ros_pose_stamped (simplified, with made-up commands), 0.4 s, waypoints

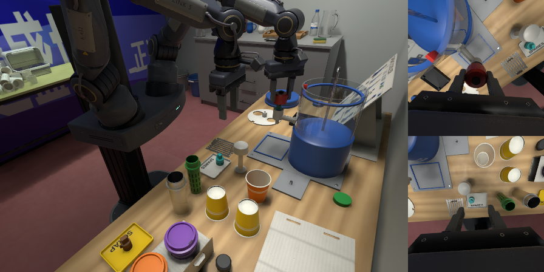R 466 -143 248, 0 0 -100, -25 -97 0, 50. L 591 48 222, 1 1 -100, -89 -46 -1, 43. Base. Camera 632 -691 543, -35 76 -55, 93 37 -7
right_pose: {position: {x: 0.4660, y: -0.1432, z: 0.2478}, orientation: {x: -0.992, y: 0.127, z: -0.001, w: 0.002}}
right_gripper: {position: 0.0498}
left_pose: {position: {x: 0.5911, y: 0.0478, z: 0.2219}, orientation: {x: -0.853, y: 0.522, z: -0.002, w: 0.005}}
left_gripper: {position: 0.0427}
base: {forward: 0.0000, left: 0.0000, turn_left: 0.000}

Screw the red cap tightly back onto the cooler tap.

right_pose: {position: {x: 0.4661, y: -0.1432, z: 0.2478}, orientation: {x: -0.992, y: 0.126, z: -0.002, w: 0.000}}
left_pose: {position: {x: 0.5902, y: 0.0485, z: 0.2112}, orientation: {x: -0.852, y: 0.523, z: -0.001, w: -0.002}}
left_gripper: {position: 0.0340}
base: {forward: -0.0002, left: 0.0000, turn_left: 0.000}
